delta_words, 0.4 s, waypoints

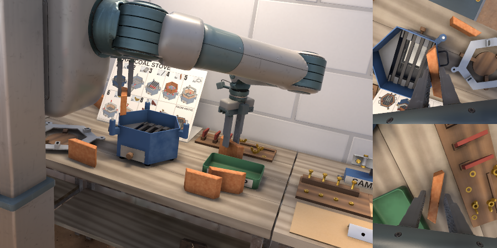R 220 523 1256, 0 100 0, 80 0 60, 40. L -173 367 1229, 0 100 0, -99 0 -14, 19. Base. Camera 589, 4 35 94, 99 -11 0

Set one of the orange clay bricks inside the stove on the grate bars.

R right 0 L right 3 down 30 near 1 tipaway 0 close 19 B500500500
